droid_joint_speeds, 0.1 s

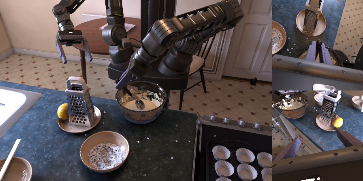R joints 29 -31 -13 139 39 60 58, 362 -266 1074, 60 55 -58, 76 -61 21, 110. L joints 27 34 60 90 163 -65 132, 519 -12 1085, 1 -58 -81, -99 -13 9, 12. Torso joints 534. Camera 1160 229 1551, -78 -22 -59, -27 96 0

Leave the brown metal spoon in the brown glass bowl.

[-0.01, 0.03, -0.02, 0.02, 0.01, -0.03, -0.04, 0.00, 0.78, -0.33, 0.92, 1.03, -0.43, 0.83, 0.34, 1.00, 0.013]
